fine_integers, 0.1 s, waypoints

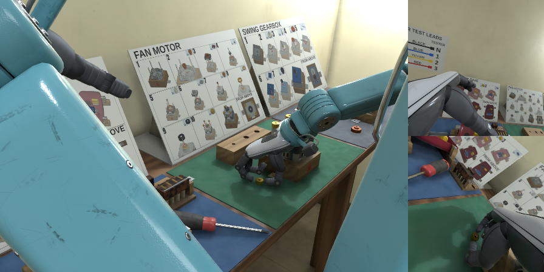R 432 -112 -1, 0 0 -100, 92 38 0, 15, tips 18 26 106, 17 68 108, 7 44 74. L 357 351 372, 32 -80 -50, -95 -30 -13, 96, tips 15 12 123, 21 -106 124, 4 -106 125. Base. Camera 6 528 484, 62 -65 -43, -72 -69 2
43197,-11248,-71,17418,26134,35,1459,1771,2623,10605,1749,6790,10770,656,4373,7375,35709,35137,37245,18514,-14614,11802,9600,1513,1193,12311,2122,-10561,12426,408,-10615,12531,0,0,0

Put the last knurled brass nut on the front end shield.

43221,-11295,-389,17331,26175,-24,1405,1768,2870,10604,1749,6547,10773,654,4374,7387,35713,35136,37246,18514,-14616,11802,9600,1513,1192,12311,2123,-10560,12426,408,-10613,12531,31,11,0
